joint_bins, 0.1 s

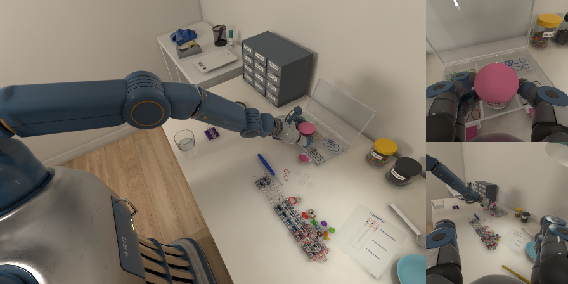R joints 55 51 6 91 66 78 -66, 478 -356 253, 61 79 -7, 79 -61 4, 115, tips 0 -72 116, 15 70 117, -15 70 117. L joints -4 99 -23 37 158 15 -68, 782 76 65, 84 -18 -51, -21 -98 -1, 47, tips 0 35 116, 15 -34 117, -15 -34 117. Torso joints 256. Camera 367 -271 622, 18 64 -75, 89 -43 -15

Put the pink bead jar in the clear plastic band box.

128 128 128 128 128 128 128 255 128 128 128 128 128 128 128 128 128 128 128 128 127 127 128 128 71 128 128 128 128 128 128 128 128 128 128
